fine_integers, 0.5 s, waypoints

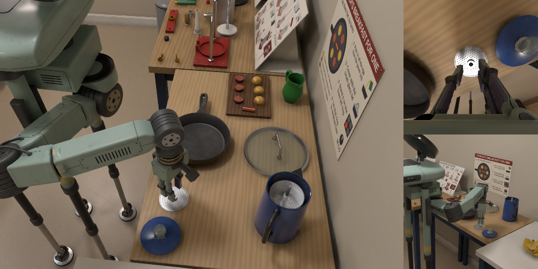R 490 -212 55, 0 0 -100, -49 -87 0, 32. Base. Camera 637 -714 868, -9 66 -75, 99 14 1
49024,-21206,5528,-30406,7876,-12,3190,0,0,0

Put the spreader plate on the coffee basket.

49025,-21207,2278,-30402,7870,4,3189,6,-5,-2
